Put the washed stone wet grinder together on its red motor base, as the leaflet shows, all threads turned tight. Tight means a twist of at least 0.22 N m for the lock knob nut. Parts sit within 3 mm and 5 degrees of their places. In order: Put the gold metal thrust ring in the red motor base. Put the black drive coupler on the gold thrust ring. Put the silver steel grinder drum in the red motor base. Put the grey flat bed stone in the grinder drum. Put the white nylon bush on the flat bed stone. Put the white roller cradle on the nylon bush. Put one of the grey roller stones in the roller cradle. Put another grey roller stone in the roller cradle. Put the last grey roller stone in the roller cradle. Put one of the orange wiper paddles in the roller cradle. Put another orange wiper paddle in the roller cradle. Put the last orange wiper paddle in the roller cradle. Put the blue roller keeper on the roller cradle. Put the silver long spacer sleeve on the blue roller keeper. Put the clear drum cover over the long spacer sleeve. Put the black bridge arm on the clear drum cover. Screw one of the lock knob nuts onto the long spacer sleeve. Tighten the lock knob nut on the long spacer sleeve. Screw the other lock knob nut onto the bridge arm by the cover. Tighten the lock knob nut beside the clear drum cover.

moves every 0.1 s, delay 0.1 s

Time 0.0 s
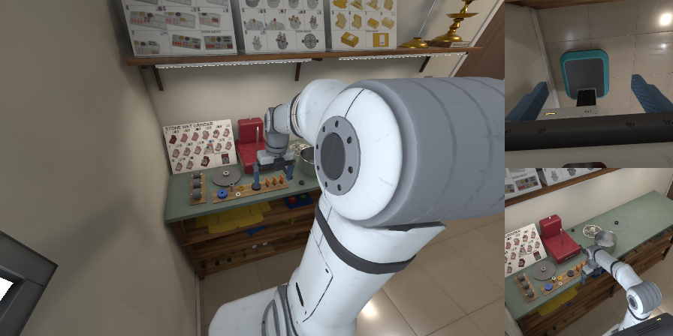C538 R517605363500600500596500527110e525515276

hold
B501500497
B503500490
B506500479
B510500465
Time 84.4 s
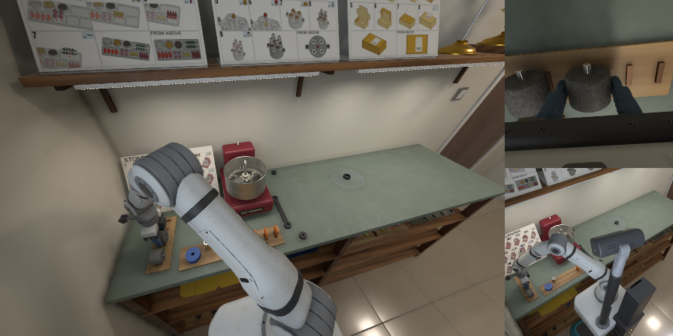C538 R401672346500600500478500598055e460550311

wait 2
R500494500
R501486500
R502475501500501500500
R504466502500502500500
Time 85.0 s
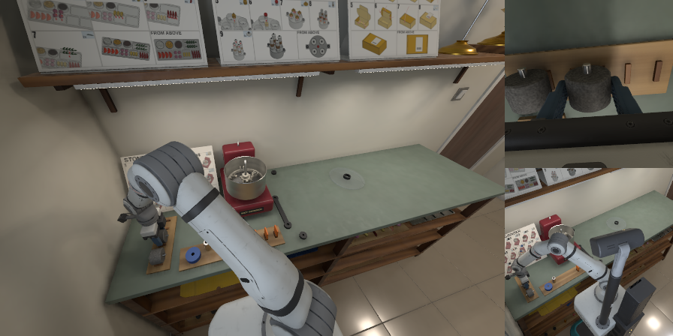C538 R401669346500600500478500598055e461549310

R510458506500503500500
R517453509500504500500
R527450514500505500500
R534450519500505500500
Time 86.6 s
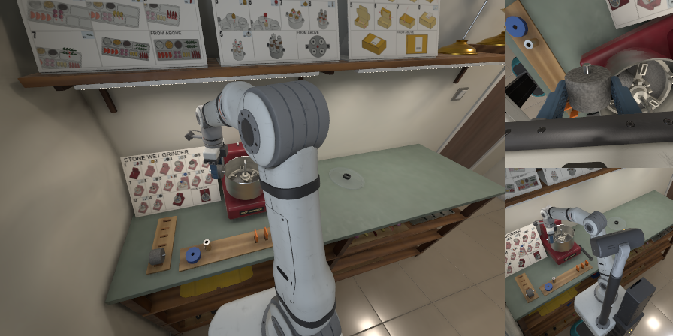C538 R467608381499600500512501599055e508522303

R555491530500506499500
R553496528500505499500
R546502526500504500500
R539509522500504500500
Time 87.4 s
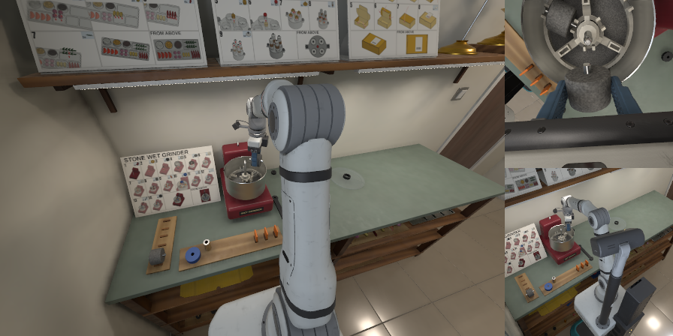C538 R503612401500600500525500597055e518525314

R501531500
R500531500
R500527499
R500522499
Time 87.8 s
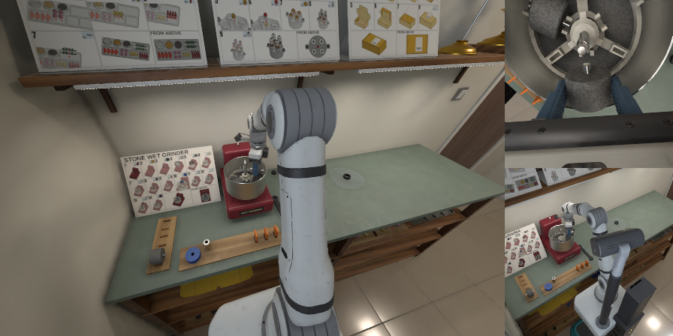C538 R504626401500600500526500597055e517527319

R500515499
R500510499
hold
hold
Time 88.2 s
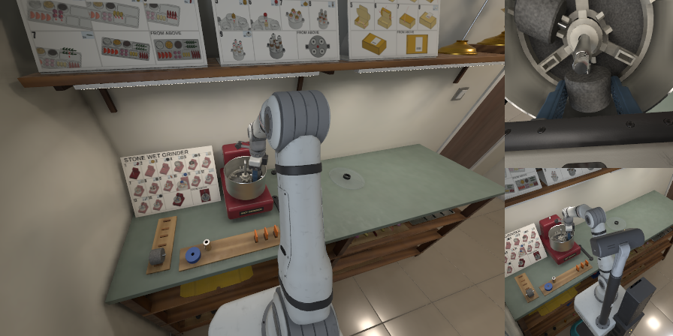C538 R504634401500600500526500597055e517529321

hold
R500499500
hold
R500502500
R500505500
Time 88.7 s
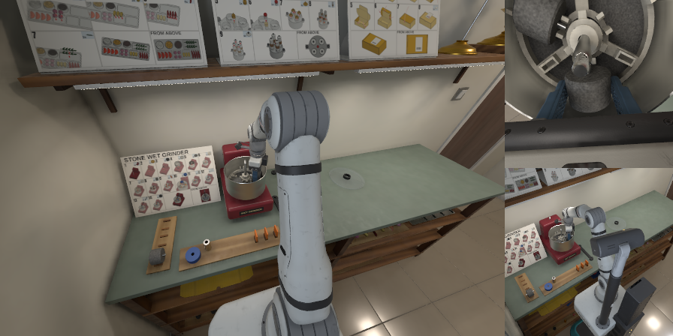C538 R504634401500600500526500597055e517529322

R500507500
R500508500
R500507499500501500500
R500506499
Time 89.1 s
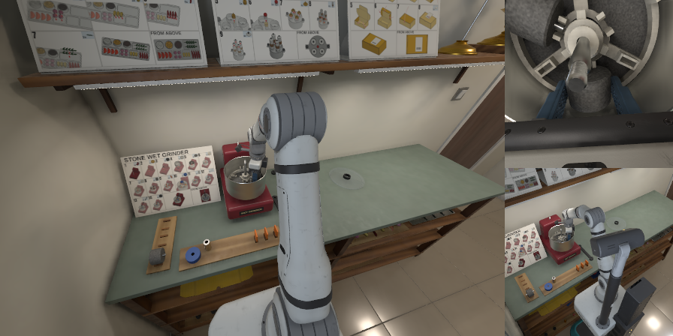C538 R503638401500600500526500597055e516530323

R500506499
R500506500
R500505500
R500504500500500500511
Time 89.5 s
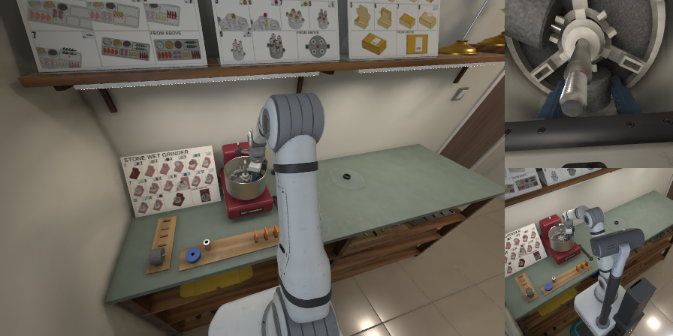C538 R503641401500600500526500596055e516531325

hold
hold
hold
hold
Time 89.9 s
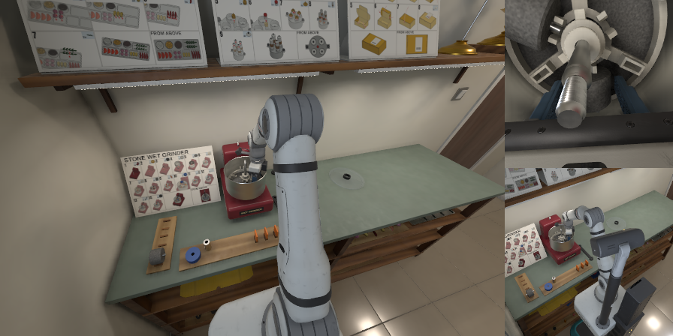C538 R503641401500600500527500596066e516531325

hold
R500492500
R500483500
R500474500
R499467498500499500503
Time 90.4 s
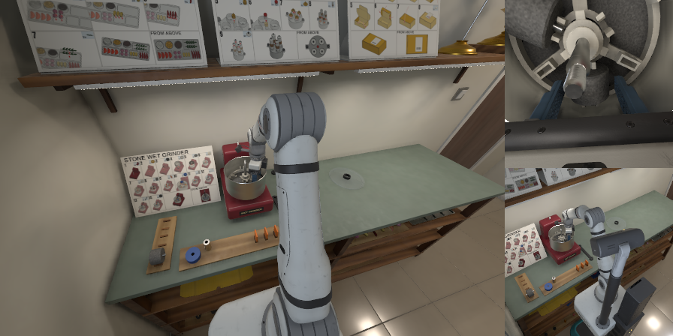C538 R503637401500600500527500596066e516530324

R495461493500498500500
R489458484500497500500
R478466470500496500500
R468478458500495500500
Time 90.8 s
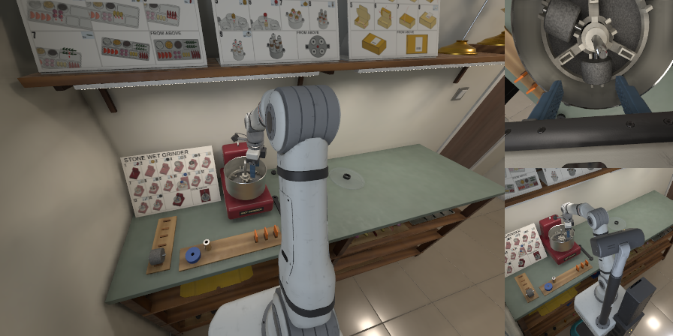C538 R500620397500600501523499597069e517525315

R463493453500494500500
R463503451499494500500
R462510452499494500500
R460512453499493500500
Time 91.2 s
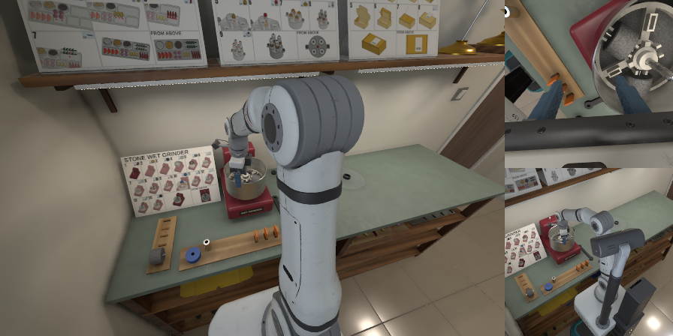C538 R484618376501600501515499599069e515520299

R458513454499493501500
R456514456500493501500
R454514459500493501500
R451513462499493500500
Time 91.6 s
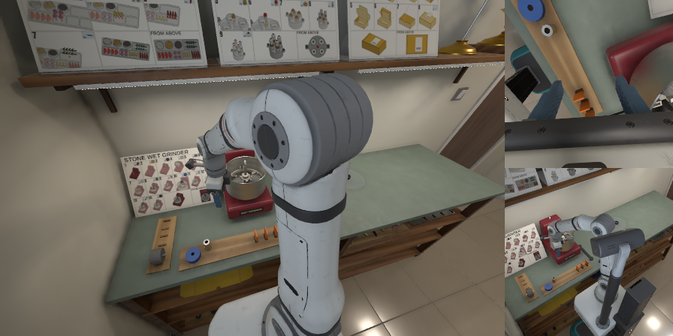C538 R466623357500600501504499600069e512518291

R449514465499493500500
R447514468499493501500
R445514471499493501500
R443514474500493501500
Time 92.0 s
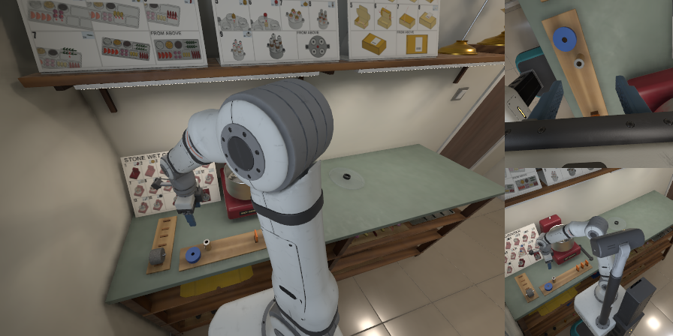C538 R444629342501600500494500600069e504519291

R442515477500493501500
R443517478499494501500
R447521479499495501500
R452525482500495501500
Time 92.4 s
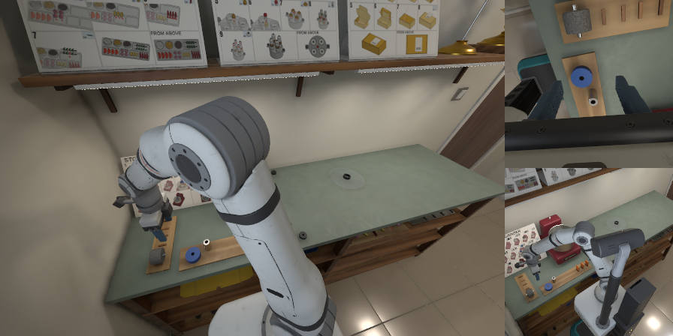C538 R420636332501600500484500599069e488524293

R463530486500496501500
R474533490500497501500
R486532495
R495527498
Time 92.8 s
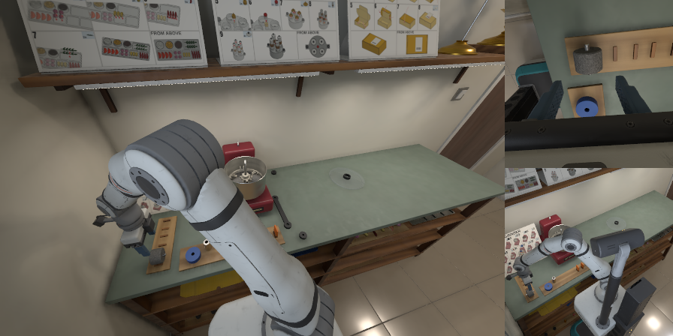C538 R406648326500600500479500598069e474532295

R500520500
R500513500
R500506500
hold
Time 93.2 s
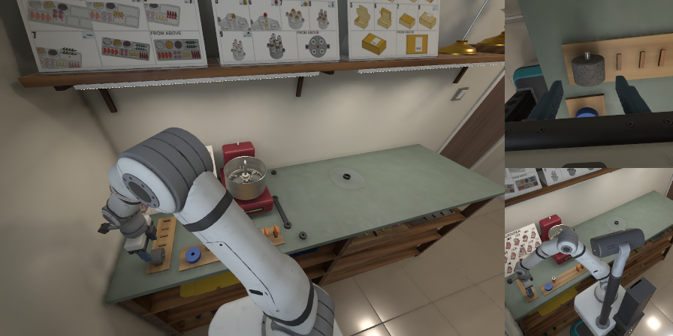C538 R405656326500600500479500598069e469536297

hold
hold
R500507500500499499500
R500513500
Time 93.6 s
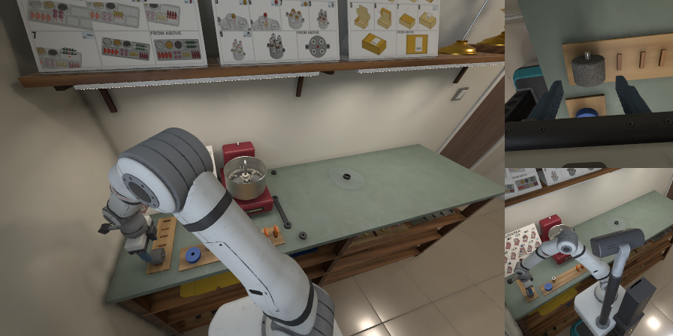C538 R405656326500600500479500598069e469536297

R500518501
R501520500
R501521500
R500521500
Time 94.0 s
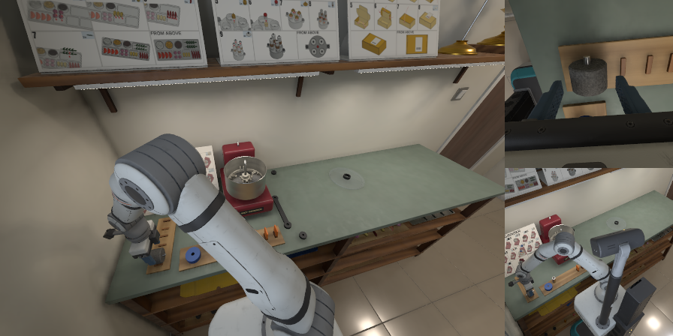C538 R406664326501600500478500598069e465540299

R500517500
R500512500
R500507500
R500504500
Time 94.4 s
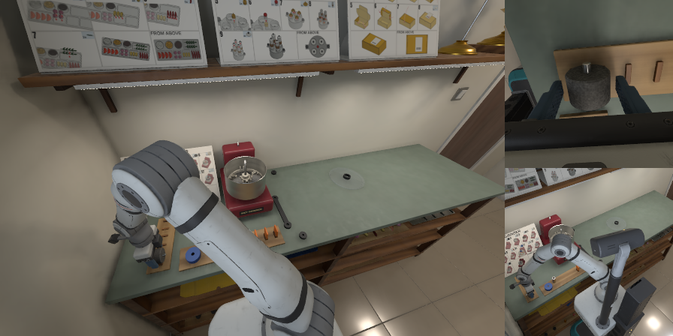C538 R405671326501600500478500598069e461543300

hold
hold
R500500500499500500475
hold
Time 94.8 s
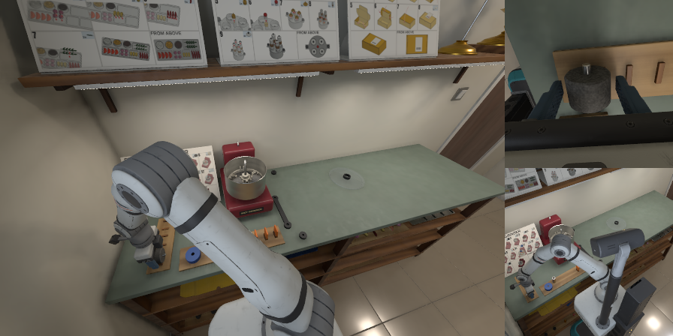C538 R405672326501600500478500598069e461544301

hold
hold
hold
hold
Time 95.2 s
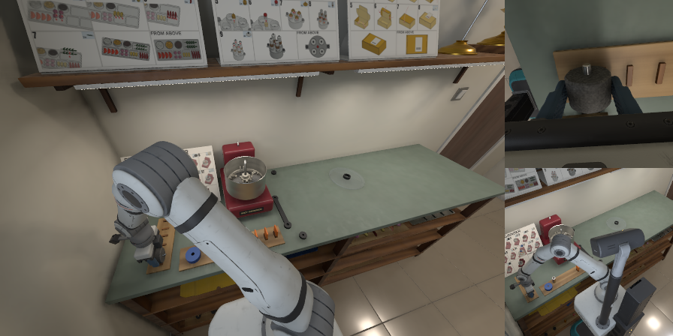C538 R405672326501600499478501598055e461544301

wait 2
R500493500
R500486501
R502476502500503500500
R504467504500506500500
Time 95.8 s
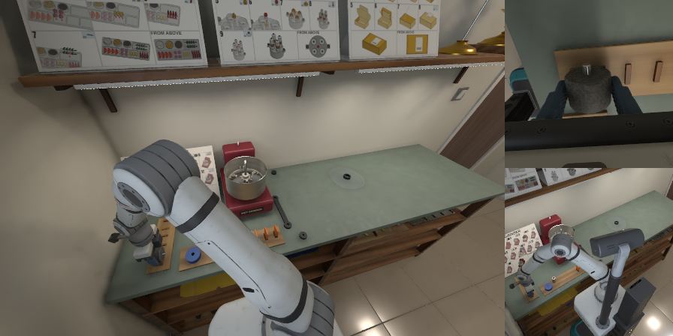C538 R406669327501600499478501598055e462543300

R509459510500509500500
R516455518500512500500
R524456528500515500500
R531459535500517500500
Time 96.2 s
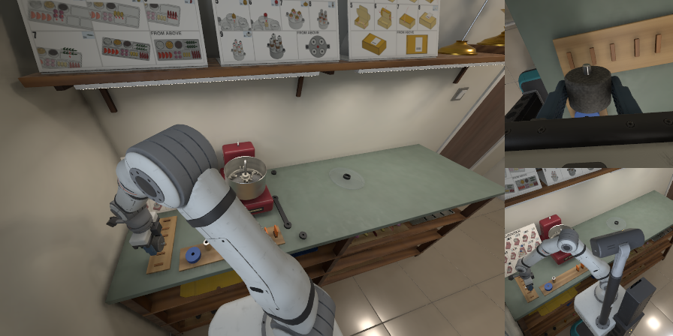C538 R410653331500600499491501600055e472535299

R536465541500519500500
R538470544500521500500
R539474546501522499500
R540475546501522499500
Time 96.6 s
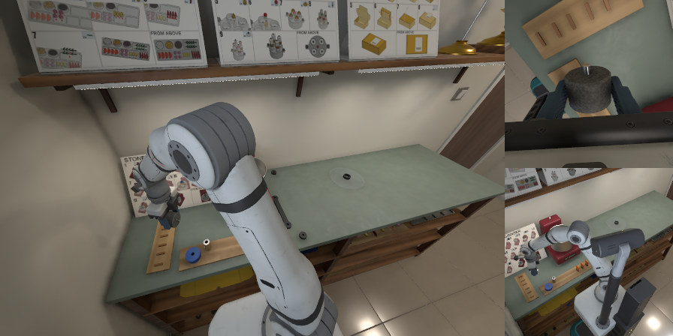C538 R424638348500600499520501598055e486528301

R540475546500522500500
R540475546500523500500
R541476546501523499500
R540476547501523499500
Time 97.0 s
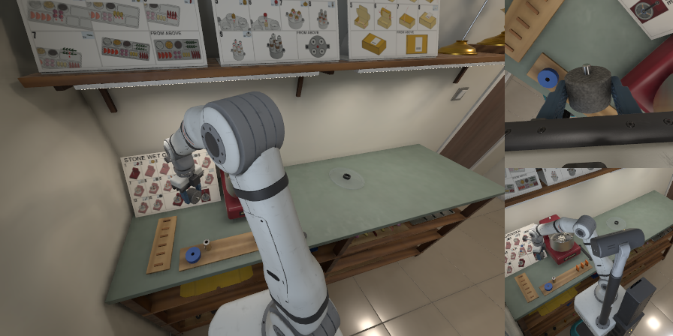C538 R442627368499600499551501586055e495526306

R540475547501523500500
R540476547500522500500
R541476546500521500500
R540476546501520499500
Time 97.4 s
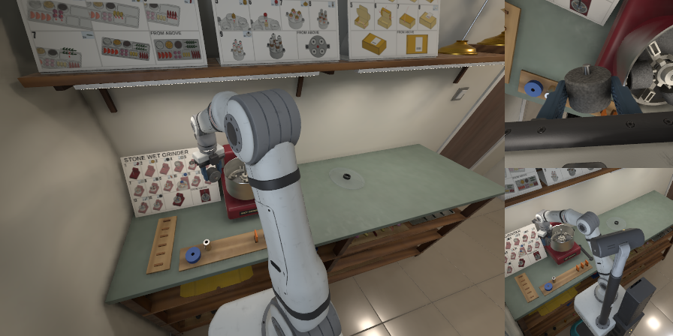C538 R459617388499600499577501564055e502527312

R539478544501519499500
R537483542500517500500
R533490539500513500500
R529498534501511499500
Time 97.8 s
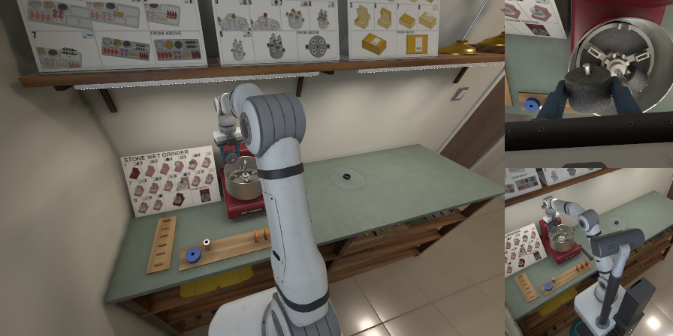C538 R476608407500600499592501539055e507531322

R521510524501508499500
R513521514501506500500
R506528506
R502531501500501500500
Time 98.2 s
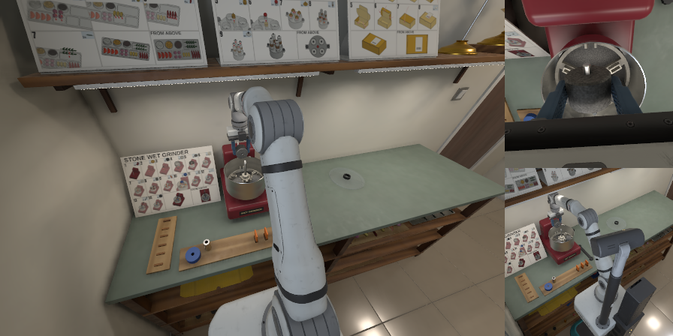C538 R486612418500600500596500527055e509536330

R500531499
R500530499
R500526499
R500522499
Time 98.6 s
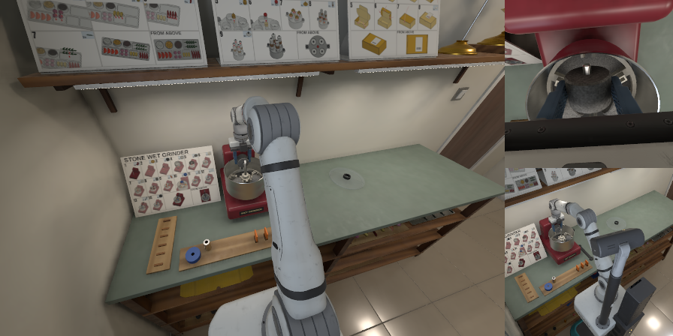C538 R486626418500600500597500526055e509538333

R500516500
R500509500
R501503499
hold
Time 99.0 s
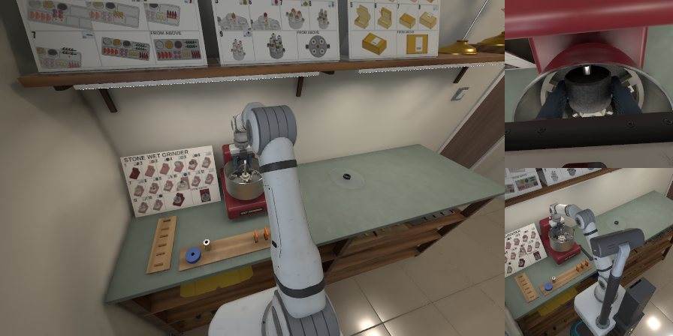C538 R486634419500600500597500526055e508540335

hold
hold
R500502500
R500505500
R500508500
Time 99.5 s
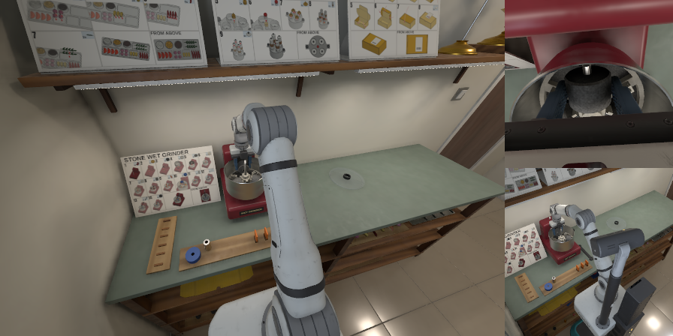C538 R486634419500600500597500526055e508540336

R500508500500501500500
R500507499
R500506499
R500506499
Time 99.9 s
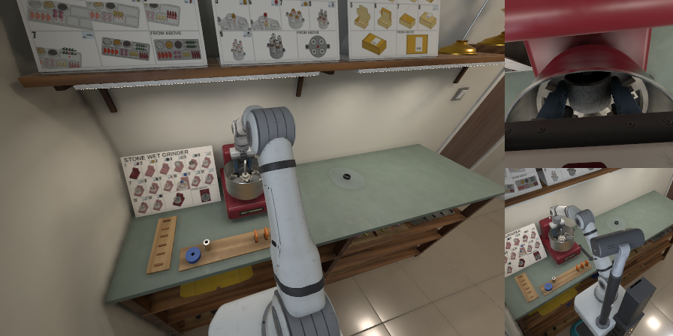C538 R486638419500600500597500525055e508541337

R500506500
R500505500
R501504500500500500511
R501502499
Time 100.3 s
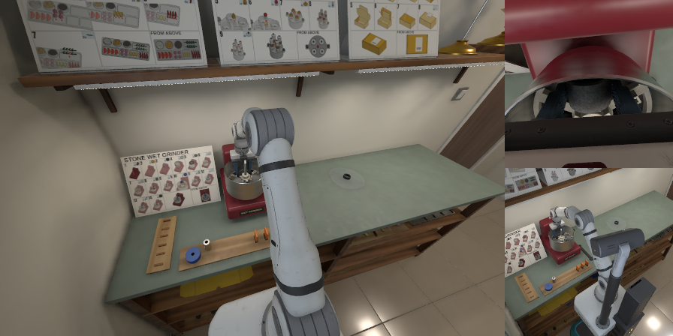C538 R486641419500600500597500525055e507542338

hold
hold
hold
hold
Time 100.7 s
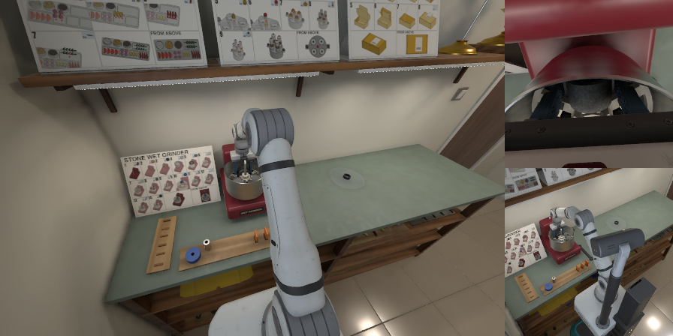C538 R486642418500600500597500525066e507543338

R500492500
R500484500
R500474500
R500467500500500500460
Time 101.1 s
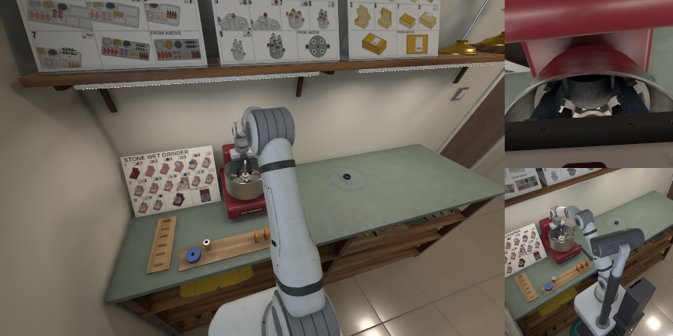C538 R486638419500600500597500525066e508542337

R500459499499500500460
R501454495498500500460
R504451483497500499500
R507452470496500499500
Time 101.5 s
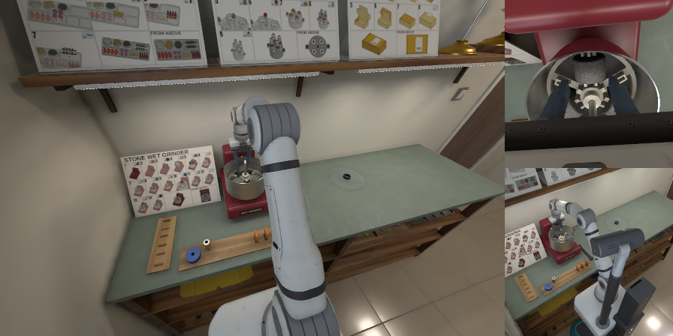C538 R486622418500600499597500525046e509537332

R509463455496500499500
R512479444495500499500
R513494438494500498500
R513506437494500498500
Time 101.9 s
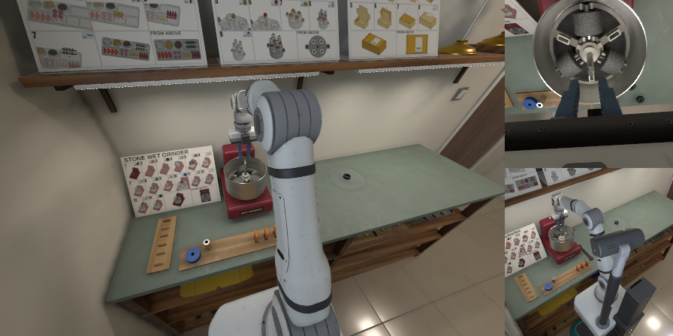C538 R490606400502600493597500525024e513527317

R513516439494500498500
R513523441494500499500
R512530444494500499500
R511535447494501498500
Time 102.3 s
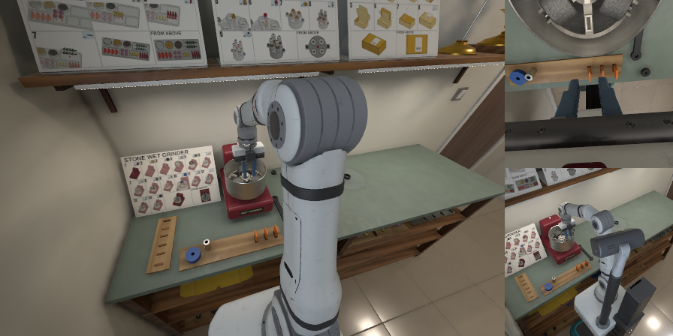C538 R496612374504599485597500525024e517519299

R510539452495501498500
R509541458495500499500
R507541467
R505541477497500499500
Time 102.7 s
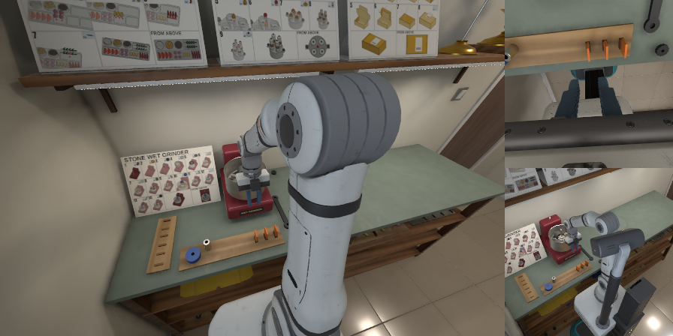C538 R501628353506597478597500525024e518518293

R503540487
R501538495499500500500
R501533498
R501527500
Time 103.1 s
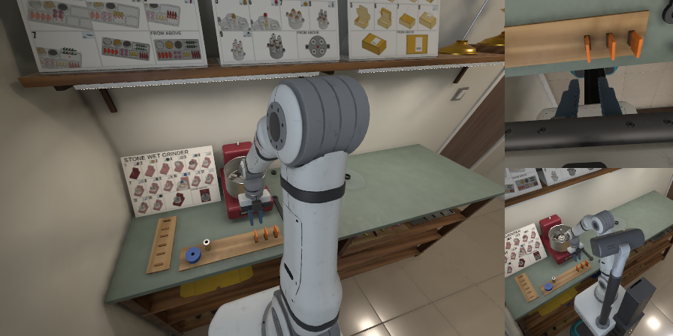C538 R502646346507597475597500525024e516520301

R500519500
R500512500
R500506500
hold
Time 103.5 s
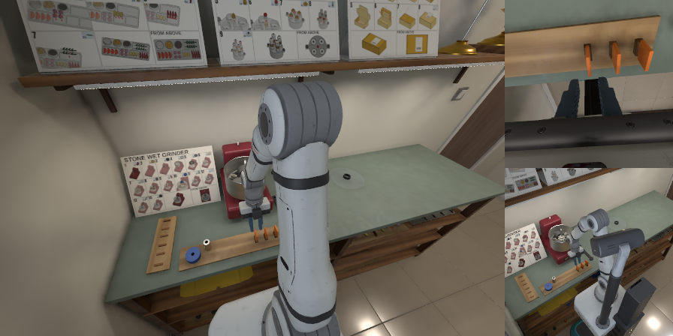C538 R502655346506597475597500525024e514523309

hold
hold
R500504500
R500510500
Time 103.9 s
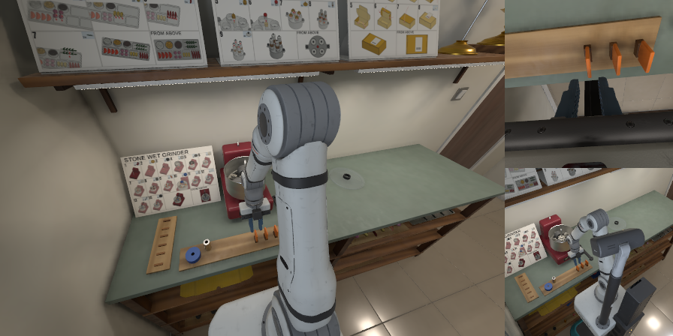C538 R502656346506597475597500525024e514523309

R500515500
R501518500
R501518500
R500517499
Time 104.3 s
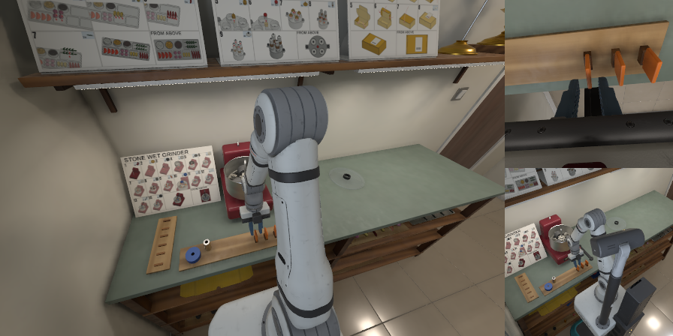C538 R502663346506597475597500525024e512526314

R500514499
R500510500
R500506500
hold
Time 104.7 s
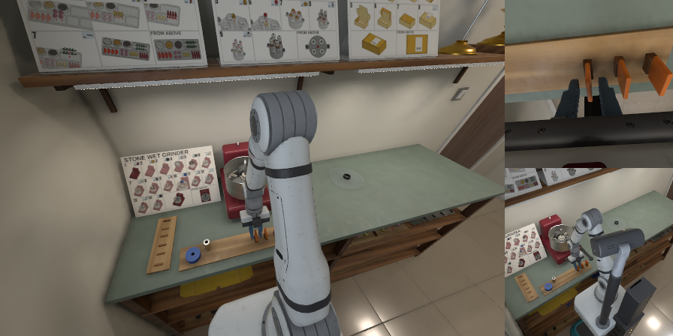C538 R502668346506597475597500525024e511529320

hold
R500500500500500500475
hold
hold
hold
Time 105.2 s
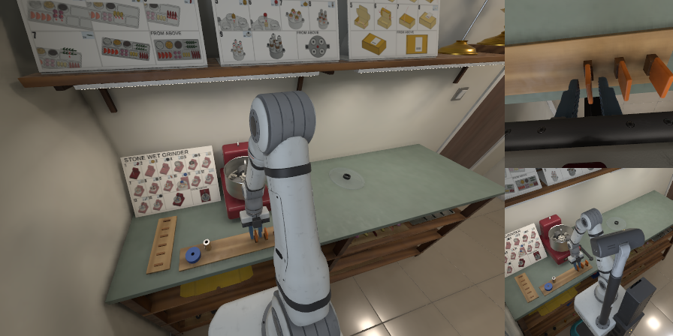C538 R502669346506597475597500525024e510529320

hold
hold
hold
hold
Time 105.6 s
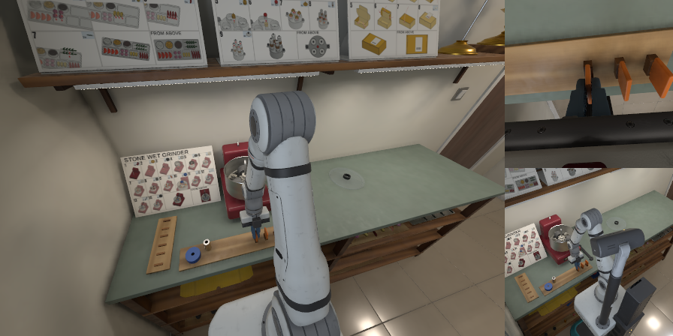C538 R502669346506597475597500525006e510529320

hold
hold
R500494500
R500486500
R500479500
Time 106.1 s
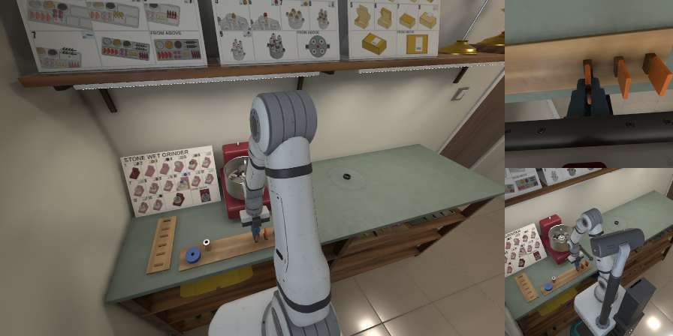C538 R502667346506597475597500525005e511529319

R500473500
R500468500
R500464500
R500462500500501500500
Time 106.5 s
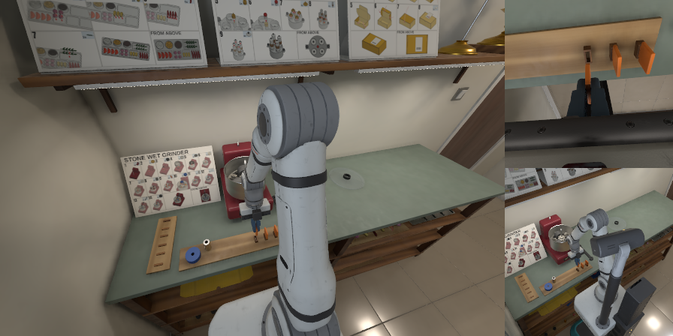C538 R502654346506597475597500525005e514523310

R500459501500503500500
R500455505499507500500
R499451511499512500500
R499450523499516500500
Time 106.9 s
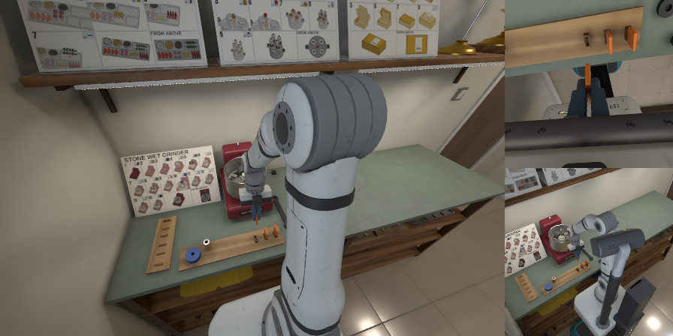C538 R502636347504597475599500517005e518518296

R499452534500519500500
R499460545500522500500
R498469553499524500500
R498480559499524500500
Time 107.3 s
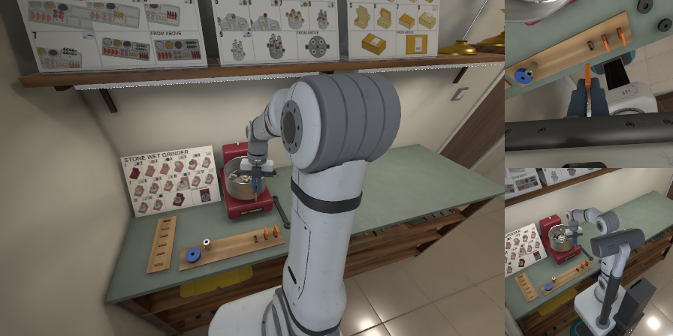C538 R502616363497597475599500487005e520518295

R498489563500524500500
R498499563501524500500
R498508561501523500500
R498515556501520500500
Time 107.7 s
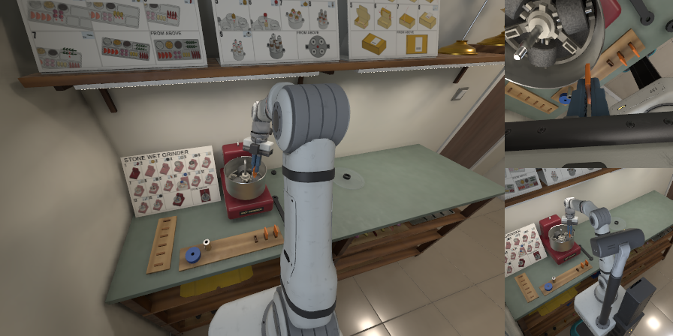C538 R501612389488597477589500454005e519524313

R498519550501518500500
R498520543501514500500
R499521536500511500500
R499521525500508500500
